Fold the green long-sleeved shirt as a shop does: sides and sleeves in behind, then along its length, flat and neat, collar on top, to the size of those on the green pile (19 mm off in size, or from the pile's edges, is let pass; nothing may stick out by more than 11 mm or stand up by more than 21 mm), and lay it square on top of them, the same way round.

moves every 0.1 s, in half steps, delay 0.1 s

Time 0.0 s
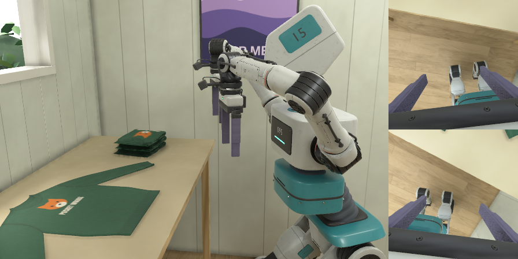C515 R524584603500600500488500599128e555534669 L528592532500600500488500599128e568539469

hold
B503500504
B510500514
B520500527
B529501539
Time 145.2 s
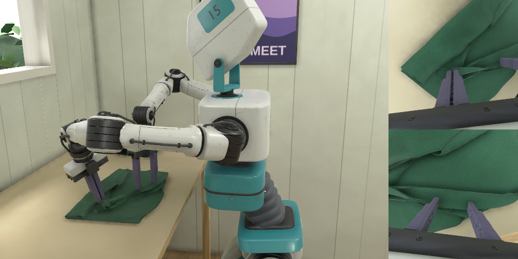C515 R454641577500600500563500578070e480551644 L420637541516595528568469566003e448559460

R500516500e498502500
R500514500
R500508500
hold
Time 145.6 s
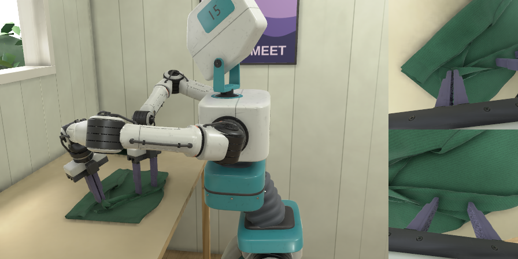C515 R454644576500600500562500578070e479552643 L420637541516595528568469566003e448559460

hold
R500502502
R498504502
R495504503
R495502505
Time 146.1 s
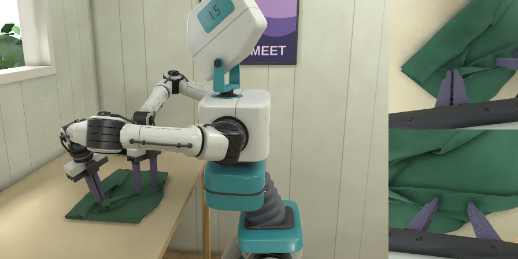C515 R454645577500600500562500578070e479552643 L420637541516595528568469566003e448559460

R492500507500500502500
R490500508
R488500510
R485502513
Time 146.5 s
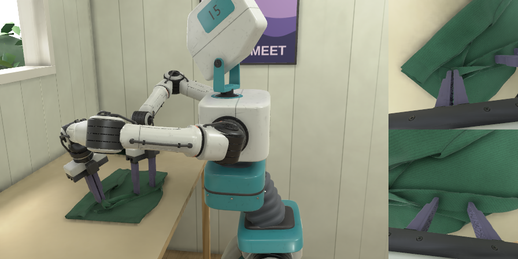C515 R452645578499600500562501578070e479553644 L420637541516595528568469566003e448559460

R484502515
R483500515
R478500516
R476500517
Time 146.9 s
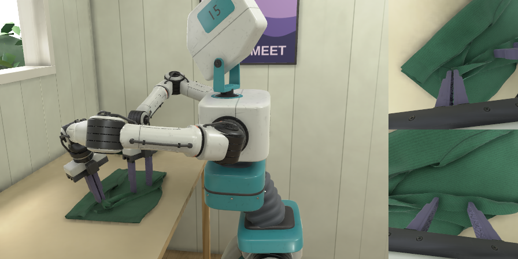C515 R448645581500600500562500578070e480553645 L420637541516595528568469566003e448559460

R475500519
R473500521
R470502524
R473502523
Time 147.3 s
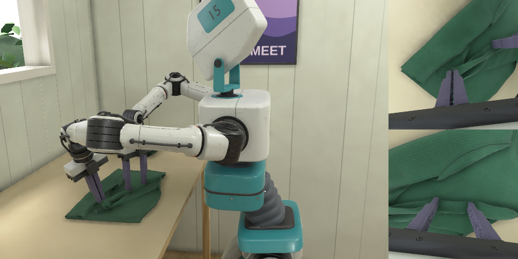C515 R442645586500600499562501578070e480555647 L420637541516595528568469566003e448559460

R483500515
hold
hold
hold
hold
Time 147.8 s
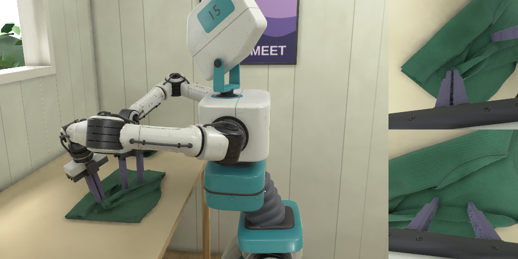C515 R439645588500600500562501578070e481556648 L420637541516595528568469566003e448559460

R502484500500502500500
R504468501500504500500
R504468501500506498500
R506478499502506498500
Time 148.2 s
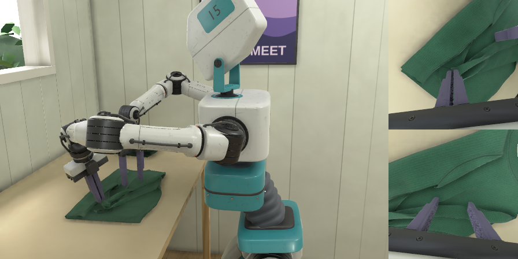C515 R440640588500600500564501577070e482554648 L420637541516595528568469566003e448559460

R511488494
R520496492500500500500
R529500490e506488501
R534500485
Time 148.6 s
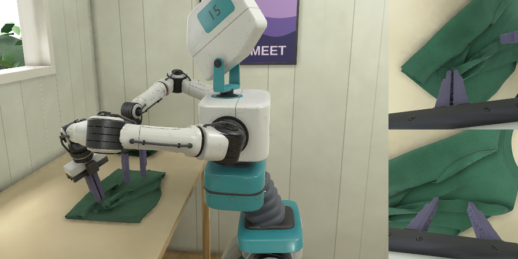C515 R442638588500600500565500576070e482552648 L420637541516595528568469566003e448559460

R537500481
R536500483
R529500488
R521502490
